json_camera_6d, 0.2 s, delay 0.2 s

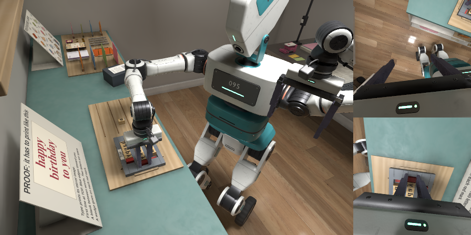R -127 177 939, -5 77 63, -91 22 -34, 29. L 347 15 709, -5 78 63, -76 -43 48, 128. Base. Camera 779, 5 -77 -63
{"right": {"position": [-0.127, 0.177, 0.939], "rotation": [0.402, 0.595, -0.696, -0.914, 0.220, -0.340], "gripper": 0.029}, "left": {"position": [0.347, 0.015, 0.709], "rotation": [-0.642, 0.458, -0.614, -0.765, -0.435, 0.476], "gripper": 0.128}, "base": [0.000, 0.000, 0.000]}

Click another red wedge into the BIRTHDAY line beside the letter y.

{"right": {"position": [-0.127, 0.174, 0.936], "rotation": [0.403, 0.594, -0.697, -0.914, 0.225, -0.336], "gripper": 0.001}, "left": {"position": [0.346, 0.016, 0.708], "rotation": [-0.643, 0.460, -0.612, -0.765, -0.434, 0.476], "gripper": 0.128}, "base": [0.000, 0.000, 0.000]}
